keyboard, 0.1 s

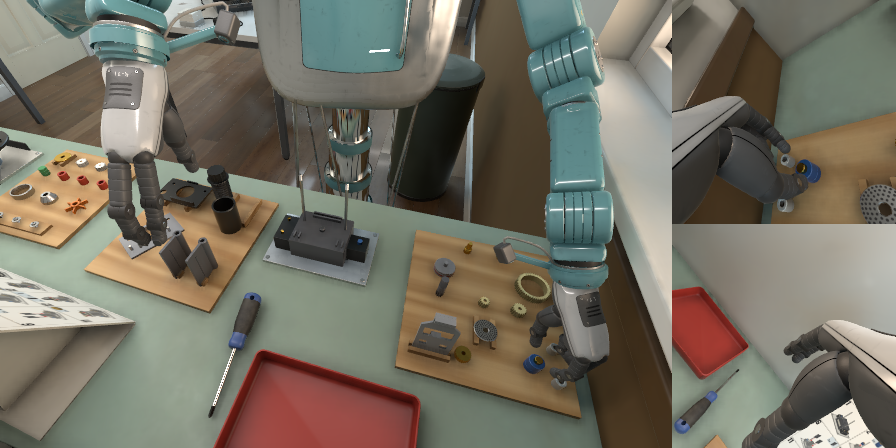R -185 262 280, 0 100 0, -5 0 -100, 96, tips 15 -12 123, 21 106 124, 4 106 125. L 324 505 190, 0 100 0, -24 0 97, 18, tips 15 -24 124, 15 -70 125, 6 -43 74. Base. Camera 567, 0 74 67, 100 -1 0

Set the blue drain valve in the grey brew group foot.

L> a1 f8 w1
